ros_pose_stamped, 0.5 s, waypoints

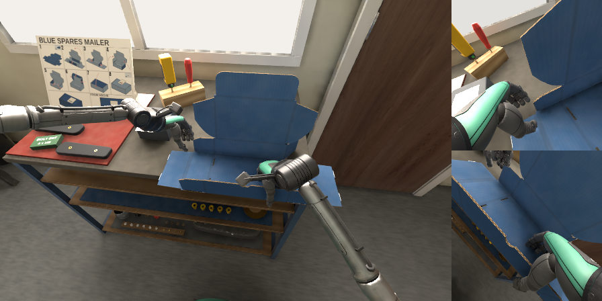R 459 -54 781, -8 -3 -100, 96 25 -9, 77, tips 15 3 125, 21 92 125, 4 97 124, -12 89 122, -27 91 109. L 594 217 811, -8 -34 -94, -100 2 8, 41, tips 15 -19 124, 21 -75 125, 4 -75 125, -12 -76 122, -28 -78 109. Base. Head 8 41. Camera 131 12 1305, 66 10 -74, 14 -99 -2
right_pose: {position: {x: 0.4592, y: -0.0538, z: 0.7810}, orientation: {x: -0.611, y: -0.790, z: 0.039, w: 0.022}}
right_gripper: {position: 0.0767}
right_thumb: {thumb_x: 0.0154, thumb_y: 0.0032, thumb_z: 0.1246}
right_index: {index_x: 0.0209, index_y: 0.0925, index_z: 0.1253}
right_middle: {middle_x: 0.0039, middle_y: 0.0973, middle_z: 0.1244}
right_ring: {ring_x: -0.0123, ring_y: 0.0891, ring_z: 0.1217}
right_little: {little_x: -0.0274, little_y: 0.0907, little_z: 0.1086}
left_pose: {position: {x: 0.5943, y: 0.2171, z: 0.8114}, orientation: {x: 0.693, y: -0.698, z: 0.093, w: 0.151}}
left_gripper: {position: 0.0413}
left_thumb: {thumb_x: 0.0151, thumb_y: -0.0187, thumb_z: 0.1244}
left_index: {index_x: 0.0210, index_y: -0.0748, index_z: 0.1254}
left_middle: {middle_x: 0.0041, middle_y: -0.0751, middle_z: 0.1255}
left_ring: {ring_x: -0.0120, ring_y: -0.0762, ring_z: 0.1221}
left_little: {little_x: -0.0276, little_y: -0.0778, little_z: 0.1089}
base: {forward: 0.0000, left: 0.0000, turn_left: 0.000}
head: {pan: 0.139, tilt: 0.720}

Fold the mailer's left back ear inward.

right_pose: {position: {x: 0.4566, y: -0.0545, z: 0.7696}, orientation: {x: -0.608, y: -0.792, z: 0.054, w: 0.036}}
right_gripper: {position: 0.0759}
right_thumb: {thumb_x: 0.0153, thumb_y: 0.0024, thumb_z: 0.1246}
right_index: {index_x: 0.0210, index_y: 0.0908, index_z: 0.1255}
right_middle: {middle_x: 0.0040, middle_y: 0.0959, middle_z: 0.1255}
right_ring: {ring_x: -0.0123, ring_y: 0.0889, ring_z: 0.1217}
right_little: {little_x: -0.0274, little_y: 0.0906, little_z: 0.1086}
left_pose: {position: {x: 0.5589, y: 0.1819, z: 0.8014}, orientation: {x: 0.693, y: -0.699, z: 0.094, w: 0.148}}
left_gripper: {position: 0.0409}
left_thumb: {thumb_x: 0.0153, thumb_y: -0.0189, thumb_z: 0.1245}
left_index: {index_x: 0.0209, index_y: -0.0748, index_z: 0.1254}
left_middle: {middle_x: 0.0041, middle_y: -0.0747, middle_z: 0.1249}
left_ring: {ring_x: -0.0121, ring_y: -0.0767, ring_z: 0.1220}
left_little: {little_x: -0.0279, little_y: -0.0782, little_z: 0.1088}
base: {forward: -0.0002, left: 0.0000, turn_left: 0.000}
head: {pan: 0.139, tilt: 0.718}
